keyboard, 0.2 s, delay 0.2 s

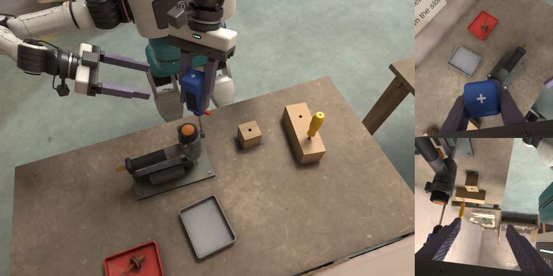R -202 564 515, 87 47 12, -13 0 99, 88. L -59 508 398, -18 91 -36, -90 0 45, 42. Camera 854, -5 86 50, 100 6 0

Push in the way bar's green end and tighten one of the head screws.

L> r2 w1 q1 x10
